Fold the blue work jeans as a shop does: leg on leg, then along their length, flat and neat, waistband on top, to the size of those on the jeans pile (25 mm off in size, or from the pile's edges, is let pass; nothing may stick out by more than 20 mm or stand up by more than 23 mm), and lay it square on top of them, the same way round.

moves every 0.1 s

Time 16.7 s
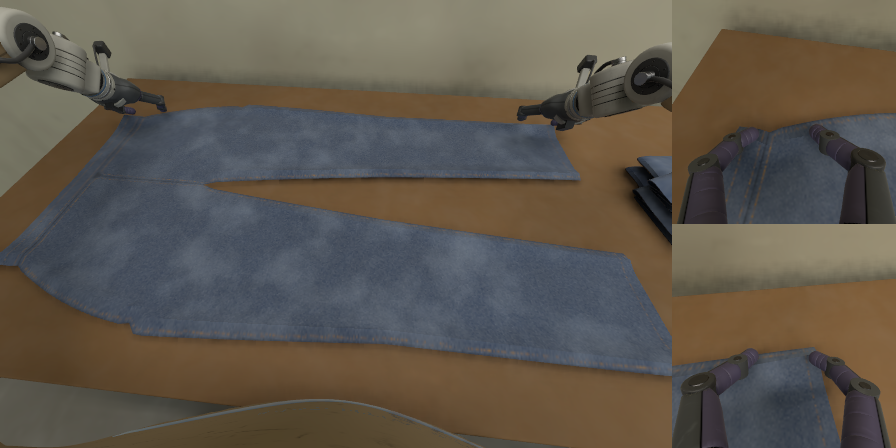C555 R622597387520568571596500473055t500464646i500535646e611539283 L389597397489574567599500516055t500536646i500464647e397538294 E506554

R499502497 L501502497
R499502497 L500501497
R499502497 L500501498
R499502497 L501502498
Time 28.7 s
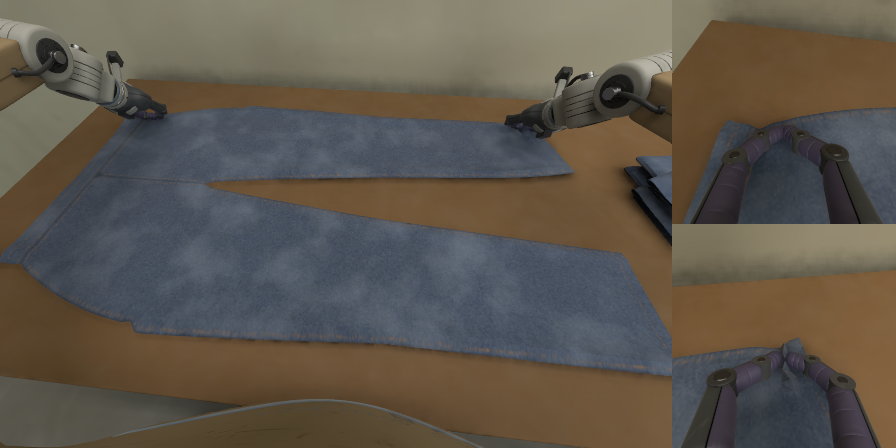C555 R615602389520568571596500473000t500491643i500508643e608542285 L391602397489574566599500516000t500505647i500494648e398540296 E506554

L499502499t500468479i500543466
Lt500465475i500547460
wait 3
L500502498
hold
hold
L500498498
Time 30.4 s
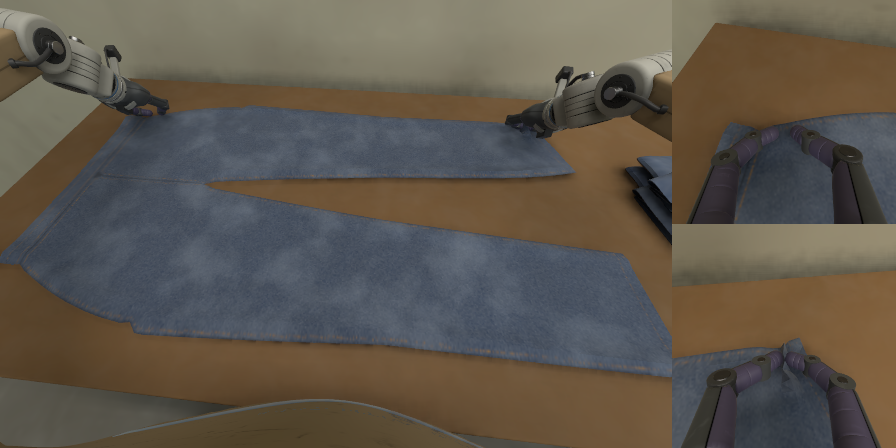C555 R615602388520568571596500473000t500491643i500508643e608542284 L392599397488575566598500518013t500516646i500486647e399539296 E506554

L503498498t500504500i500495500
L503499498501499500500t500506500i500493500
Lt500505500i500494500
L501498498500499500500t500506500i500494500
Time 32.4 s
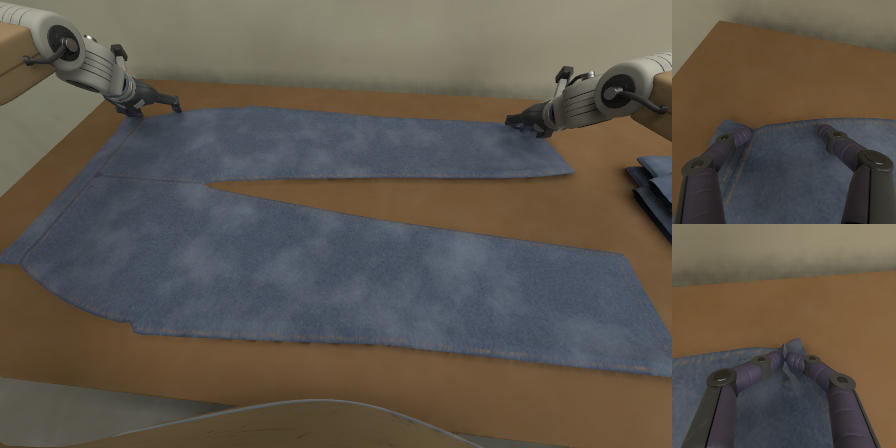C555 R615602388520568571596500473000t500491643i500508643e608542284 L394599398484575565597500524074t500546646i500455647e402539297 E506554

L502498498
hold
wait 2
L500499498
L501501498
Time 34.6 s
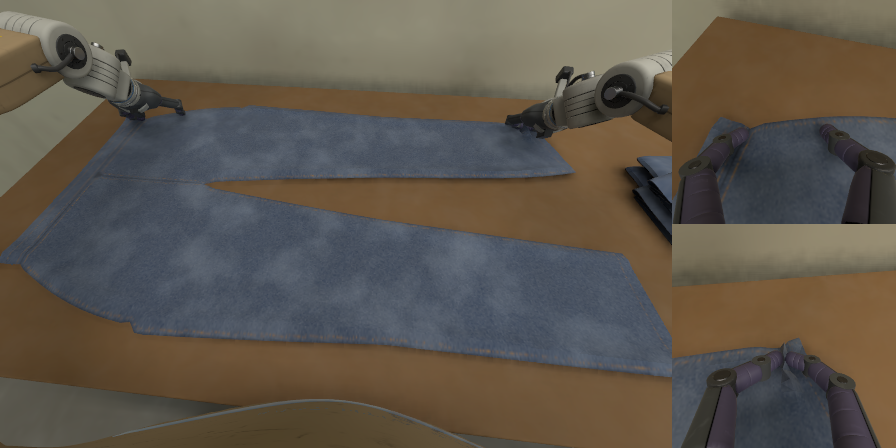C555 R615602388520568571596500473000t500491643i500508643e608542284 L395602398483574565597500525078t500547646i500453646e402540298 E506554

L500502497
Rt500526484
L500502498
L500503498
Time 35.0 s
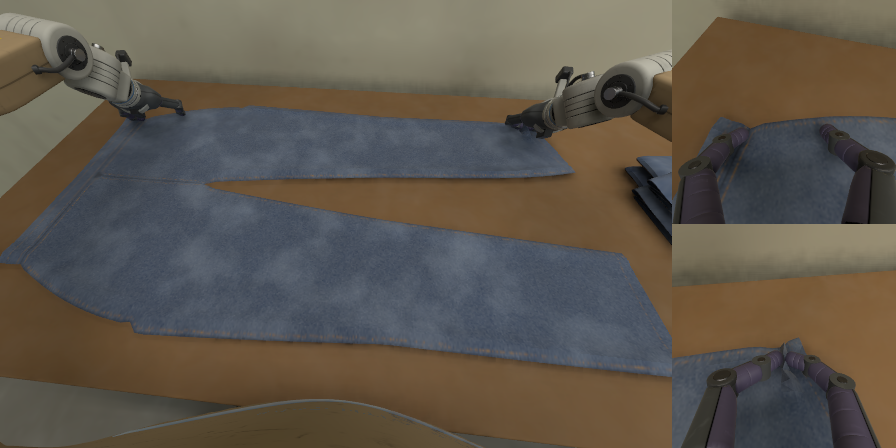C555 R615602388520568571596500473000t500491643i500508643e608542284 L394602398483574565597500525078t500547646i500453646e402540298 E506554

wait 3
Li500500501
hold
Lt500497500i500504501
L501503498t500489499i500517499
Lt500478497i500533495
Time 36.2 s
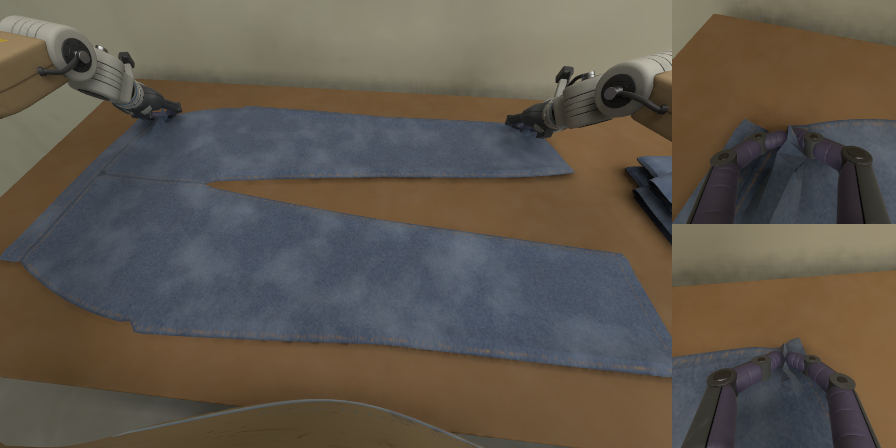C555 R615602388520568571596500473000t500491643i500508643e608542284 L395603398483574565597500525000t500514640i500497636e403541298 E506554

L502499497t500505503i500490506
L502500498t500513504i500480508
Lt500525505i500469508
L502501498t500515504i500482504
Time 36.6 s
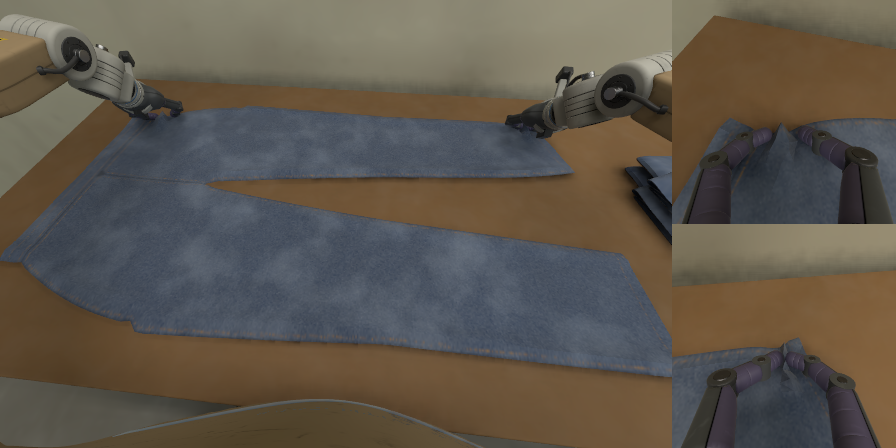C555 R615602388520568571596500473000t500491643i500508643e608542284 L396602399483574565597500525027t500523644i500479645e402541298 E506554

L502502498t500518503i500482502
L502503498
L502503498t500511501i500488501
L503503498t500506501i500495502
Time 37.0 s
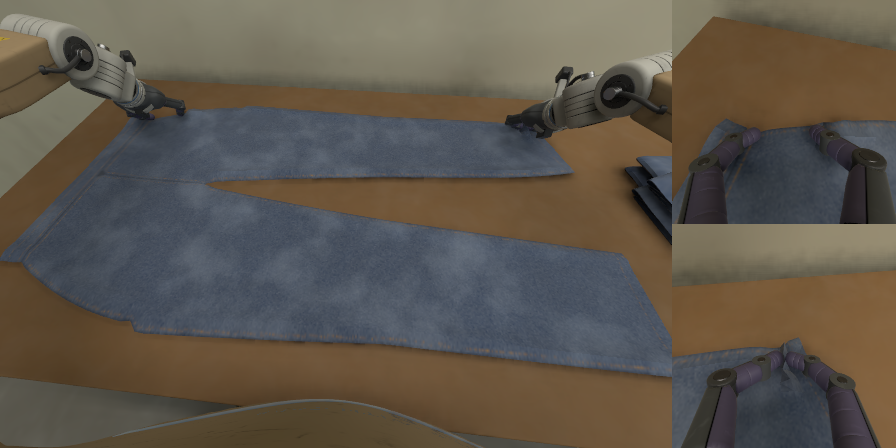C555 R615602388520568571596500473000t500491643i500508643e608542285 L396602399483574566597499525053t500536646i500466646e403541298 E506554

Lt500493499i500510499
L502503497t500480496i500527493
L503503498t500468489i500544482
Lt500467486i500543477
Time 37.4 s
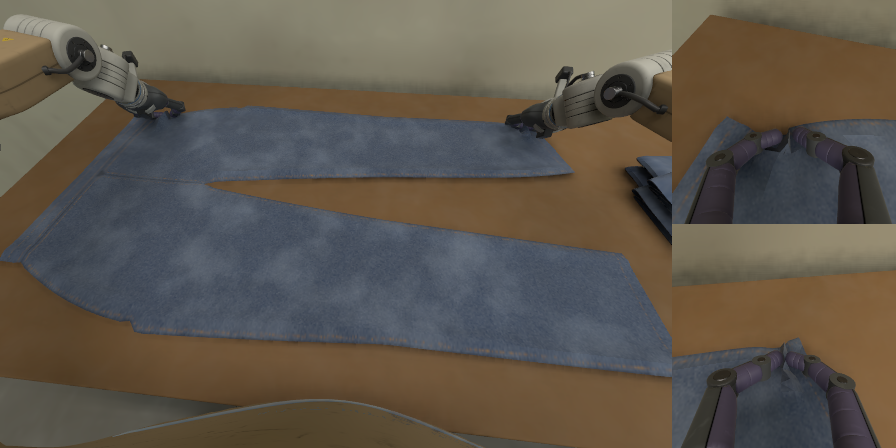C555 R615602388520568571596500473000t500491643i500508643e608542284 L397603399483574565597500525000t500513640i500496637e403541298 E506554

L502501498t500480492i500524489
L502500497t500487497i500515495
L502500498t500496501i500504501
L502501498t500507503i500488506
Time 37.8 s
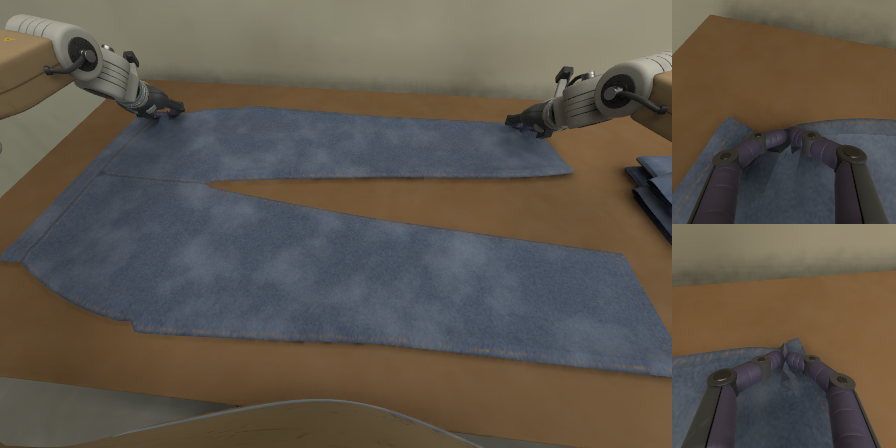C555 R615602388520568571596500473000t500491643i500508643e608542284 L398603399483574565597500525001t500512642i500495640e404541299 E506554

L503502498t500513504i500480507
L503502498i500481506
L503502498t500513505
L502503498t500508504i500493503
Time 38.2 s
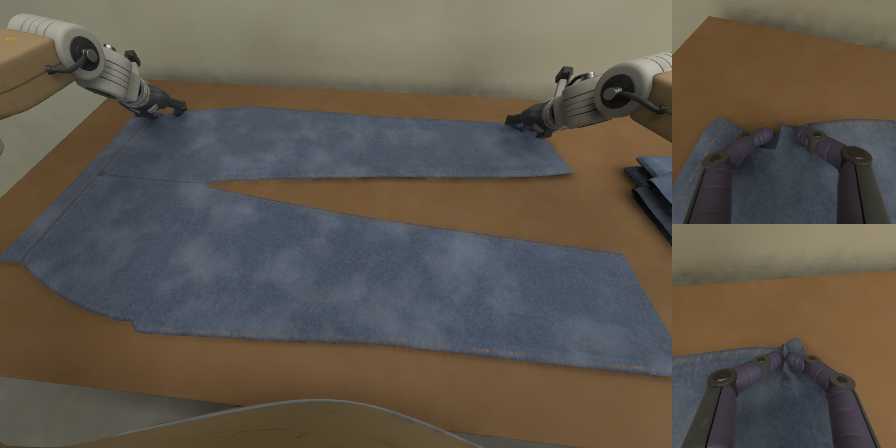C555 R615602388520568571596500473000t500491643i500508643e608542285 L398602399483574566597500525024t500520645i500479645e404541299 E506554

L502503498t500501501i500502500
L502504498t500490497i500518494
L503504498t500478490i500534483
L501502498499500501500t500470484i500542473
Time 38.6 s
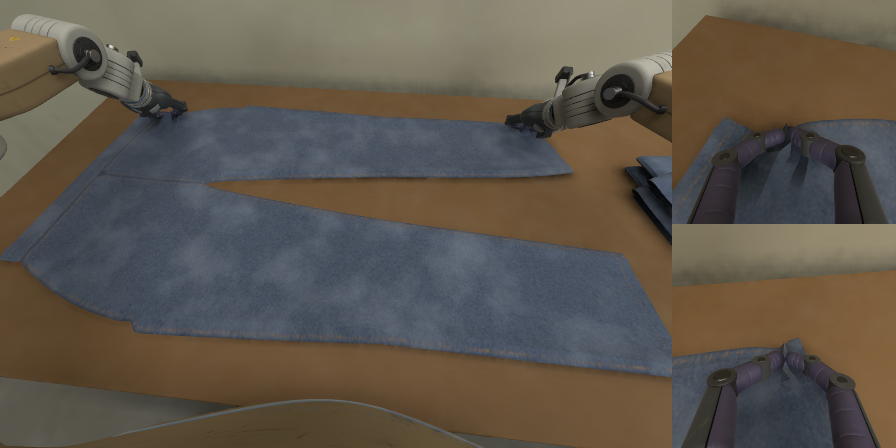C555 R615602388520568571596500473000t500491643i500508643e608542284 L399603400484574565597500525000t500511642i500494640e405541299 E506554

L501501497t500477488i500529482
L501501497t500479489i500528483
L502502498t500480490i500528484
Lt500476487i500532479
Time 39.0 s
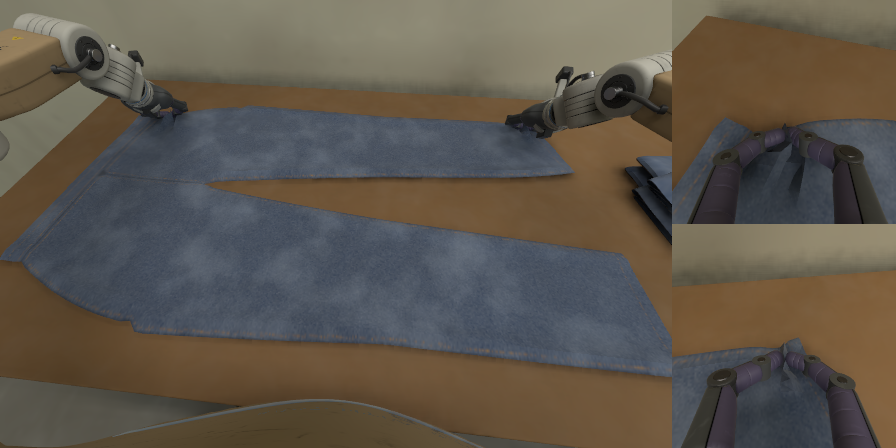C555 R615602388520568571596500473000t500491643i500508643e608542284 L400602400483574565597500525000t500510642i500494641e405541299 E506554

L502503498t500475486i500533478
L503503498t500475485i500534477
L503503498t500475485
L503503498
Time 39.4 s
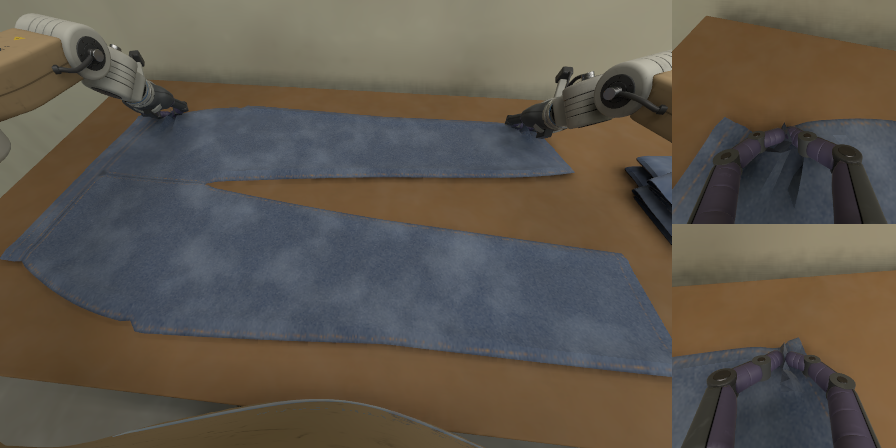C555 R615602388520568571596500473000t500491643i500508643e608542285 L400602400483574565597500525000t500509642i500493641e405541300 E506554

L504503498i500535476
hold
L504502498
hold
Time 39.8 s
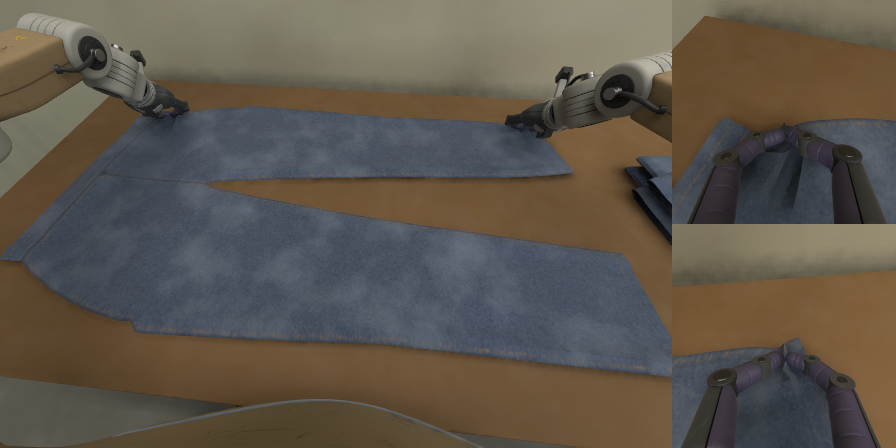C555 R615602388520568571596500473000t500491643i500508643e608542285 L401602400483574565597500525000t500509642i500494641e406541300 E506554

hold
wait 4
R500492498 L502497498
R500486498 L502491498
R499482497 L502486497
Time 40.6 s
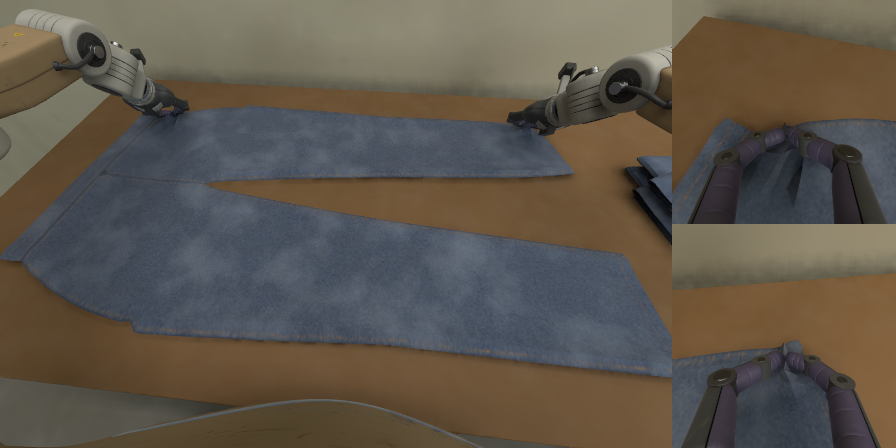C555 R615601388520568571596500473000t500491643i500508643e609540284 L401602400483574565597500525000t500510643i500494642e406540299 E506554

R499481495 L501483495t500478488i500529482
R500481495 L500483495t500484492i500522488
R500480495 L500482495t500489496i500515494
R499479493 L500481494t500490496i500514494
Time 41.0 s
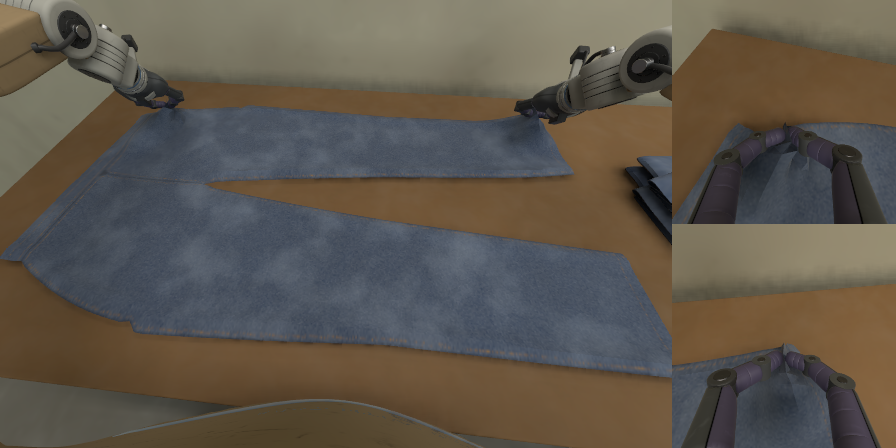C555 R615592387520568571596500473000t500491643i500508643e611536283 L401595399483574565597500525000t500511644i500494642e404536298 E506554

R499477492 L500480493t500489495
R499476491 L500480492t500488495i500515493
R499474490 L500478491
R499474489 L500478490
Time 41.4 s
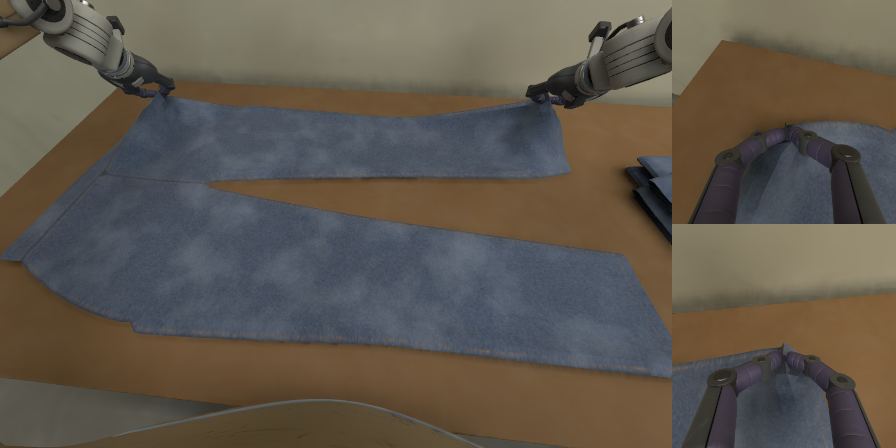C555 R615582384520568571596500473000t500491643i500508643e614530280 L401586396483574565597500525000t500511645i500494643e401531296 E506554

R500474487 L500477489t500487494i500516493
R499475486 L499477487
R499475485 L499478486i500516492
R499475483 L498479486t500484493i500518491
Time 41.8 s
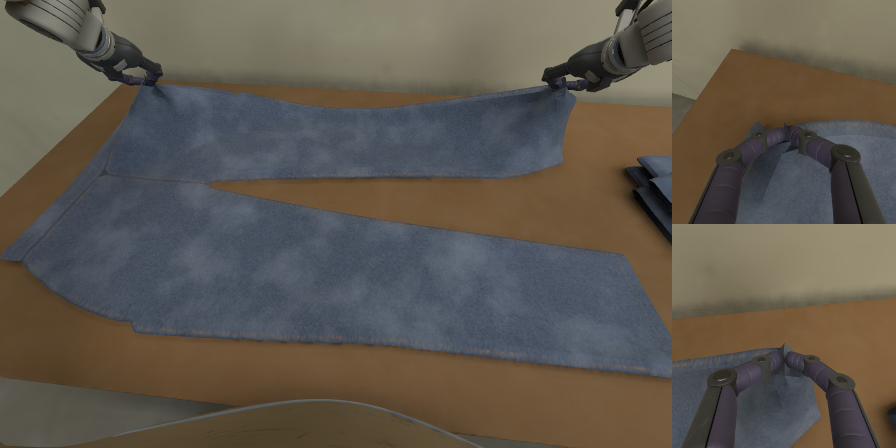C555 R614573379520568571596500473000t500491643i500508643e618524276 L401578392483574565597500525000t500511645i500495644e397526293 E506554

R499475482 L499479485i500518490
R498477482 L499480484t500481490i500523487
R499479481 L499481484t500478488i500528483
R499479481 L498482484t500475485i500531479
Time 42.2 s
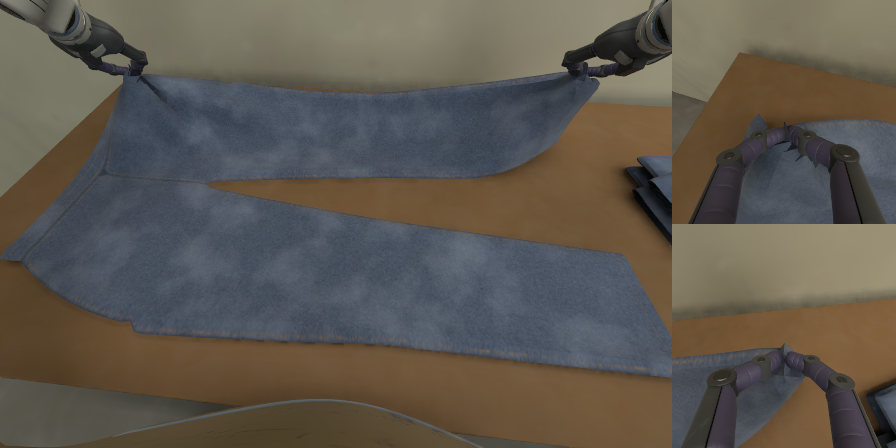C555 R614562371520568571596500473000t500491643i500508643e621519272 L400569385483574565597500525000t500511645i500494644e393523289 E506554

R498480481 L498483484t500472483i500535475
R498483481 L498484484t500469480i500538471
R499484482 L499486484e496490493
R499486483e502488492 L499487485e497487493
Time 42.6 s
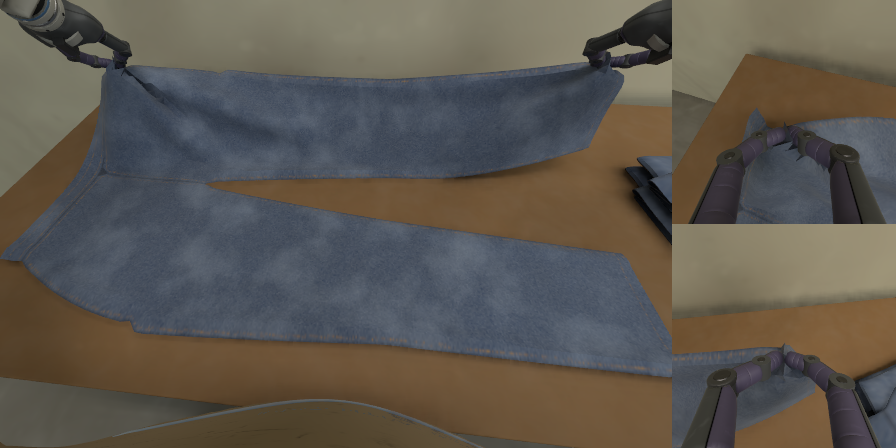C555 R613554363520568571596500473000t500491643i500508643e624516268 L399562379483574565597500525000t500510645i500495644e389519286 E506554

R498487484e501485490 L499488486e497488493
R499489485e501486491 L498490487e498491494
R499491486e500489492 L499492488e498493495
R499491487e500490493 L499493489e499494496
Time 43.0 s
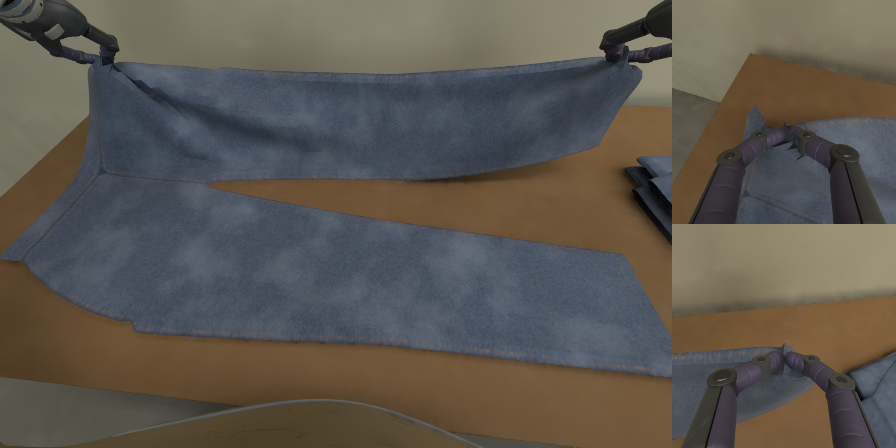C555 R612550358520568571596500473000t500491643i500508643e626510263 L399559374483574565597500525000t500510645i500495644e387515282 E506554

R500493489e500493495 L499494491e499495497
R500495493 L500495494
hold
R500499499
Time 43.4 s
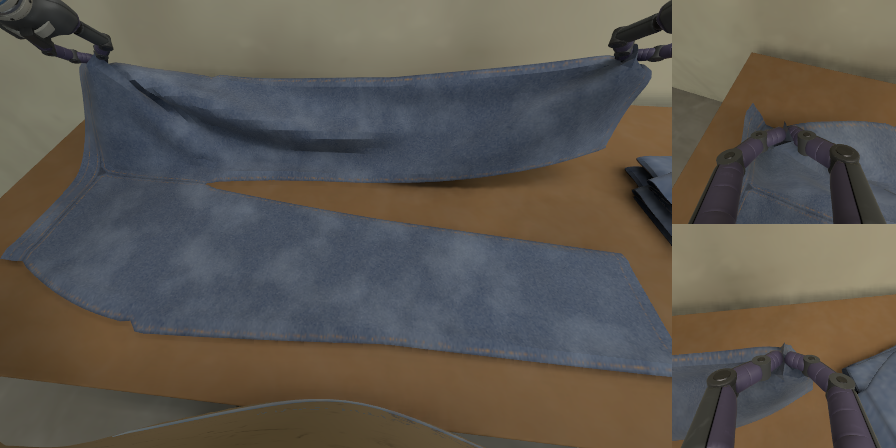C555 R612548355520568571596500473000t500491643i500508643e626508261 L398557372483574565597500525000t500510645i500495644e386514280 E506554

hold
hold
hold
hold
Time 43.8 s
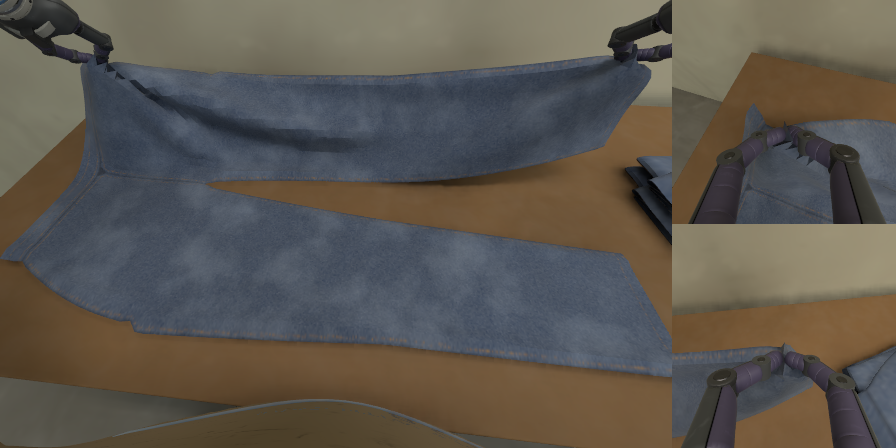C555 R612549355520568571596500473000t500491643i500508643e626508261 L399557372483574565597501525000t500510645i500495644e386514280 E506554

hold
hold
hold
hold
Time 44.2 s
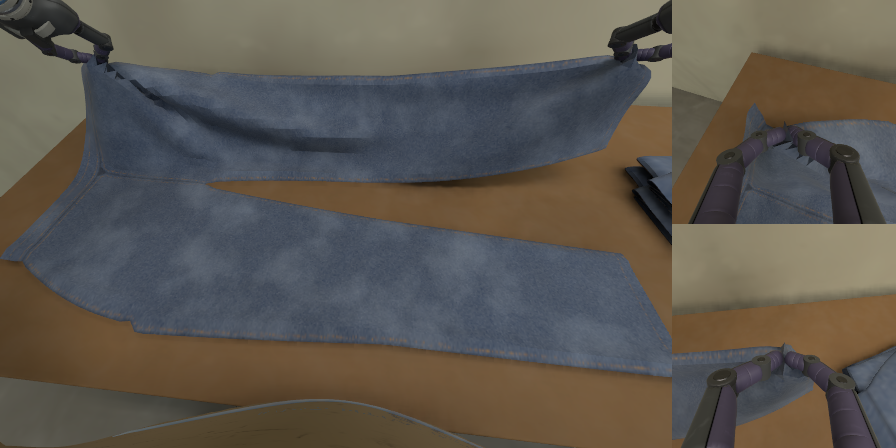C555 R612549355520568571596500473000t500491643i500508643e626508261 L399557372483574565597501525000t500510645i500495644e386514280 E506554

hold
hold
hold
hold
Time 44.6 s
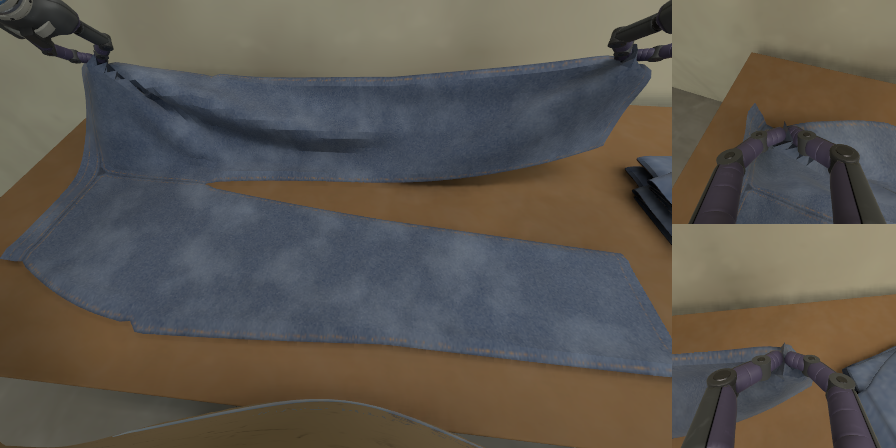C555 R612549355520568571596500473000t500491643i500508643e626508261 L399557372483574565597501525000t500510645i500495644e386514280 E506554

hold
hold
hold
hold
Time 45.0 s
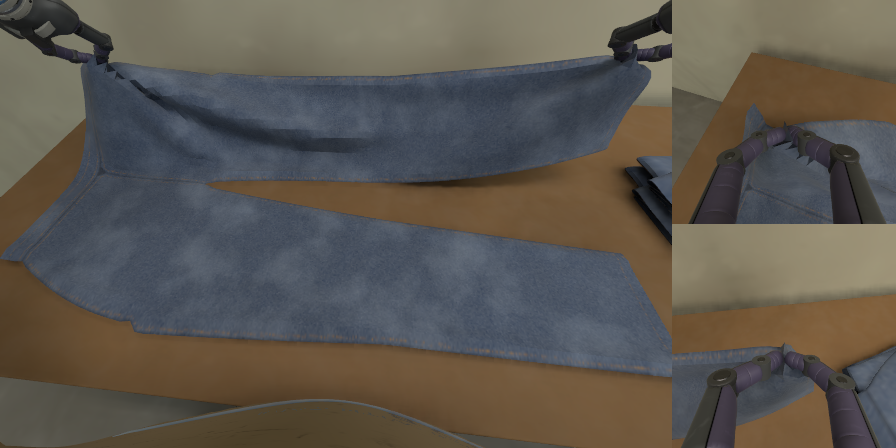C555 R612549355520568571596500473000t500491643i500508643e626508261 L399557372483574565597501525000t500510645i500495644e386514280 E506554

hold
hold
hold
hold
